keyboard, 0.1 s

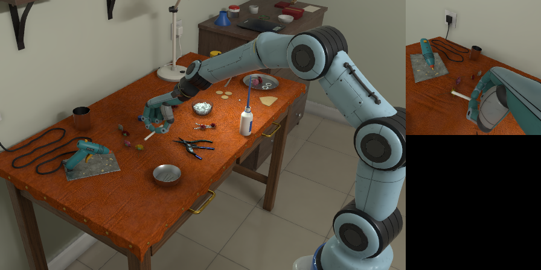R -129 760 1174, -14 96 -24, -86 1 52, 0, tips 21 44 128, 22 63 130, 8 52 81, -12 49 72, -26 48 65. Camera 803, 2 54 84, 100 -4 0

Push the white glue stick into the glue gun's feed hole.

> a2 r8 s8 i2 q3 l2
